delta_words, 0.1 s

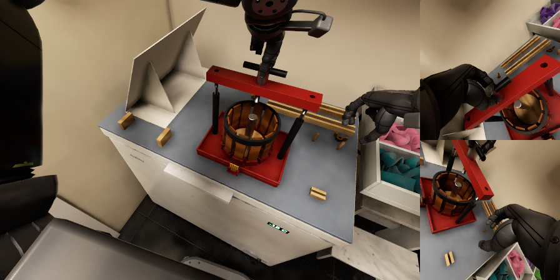R 297 293 250, 0 100 0, -13 0 99, 36, tips 13 15 105, 20 64 105, 5 64 105, -8 34 56, -18 33 50. L 121 237 378, -1 100 0, -40 -1 -91, 18, tips 12 -24 104, 20 -53 105, 5 -55 105, -9 -36 47, -18 -35 43. Base. Head 17 52. Camera 546, 0 79 61, 100 0 0

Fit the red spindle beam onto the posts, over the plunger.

R right 0 tipaway 0 open 1t500500500i500500500r500500500l500500499 L down 3 close 15t503471487i497515494m499514494r500501500l500500500 B500500500 E499500
